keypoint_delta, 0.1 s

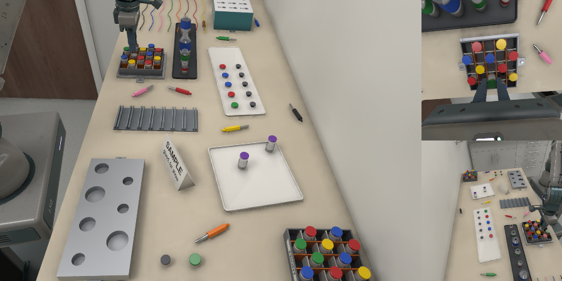R -215 512 900, -1 100 0, 4 0 -100, 20. Camera 587, 5 72 69, 100 -7 0

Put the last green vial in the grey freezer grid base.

R500514500499501495499500504
